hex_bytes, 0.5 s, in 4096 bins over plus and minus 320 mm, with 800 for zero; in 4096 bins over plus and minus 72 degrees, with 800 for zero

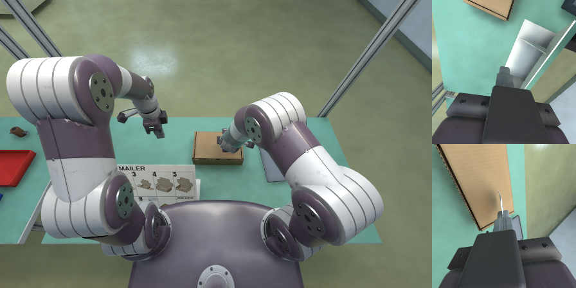R 50 682 448, 0 81 58, 1 -58 81, 0. L -216 563 390, -1 100 -2, 16 -2 -99, 0. Base. Head 0 58. Camera 883, 0 85 53, 100 0 0

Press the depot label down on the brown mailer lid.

7FE800800800800800FEB8028027FF800800800FFF92F800803800800
